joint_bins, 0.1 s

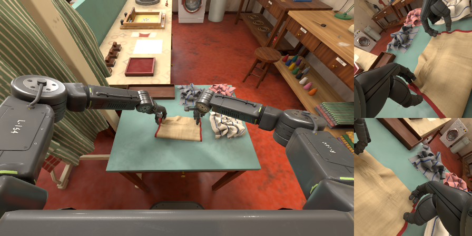R joints 62 29 -87 82 50 -67 61, 544 -105 832, -31 0 -95, 95 0 -31, 30, tips 12 18 104, 20 61 105, 5 60 105, -9 34 55, -18 33 50. L joints 84 27 -122 83 72 -32 42, 543 87 834, -22 4 -98, -85 49 21, 30, tips 13 -18 104, 20 -61 105, 5 -61 105, -8 -34 55, -18 -33 50. Torso joints 781. Base. Head 0 54. Camera 128 0 1441, 58 0 -82, 0 -100 0

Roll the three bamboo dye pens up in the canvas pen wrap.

129 128 128 128 129 127 128 95 128 128 128 128 128 128 128 128 128 128 128 128 128 128 128 129 128 128 129 129 127 127 96 128 128 128 128 128 128 128 128 128 128 128 128 128 128 128 128 128 128 128 128 128
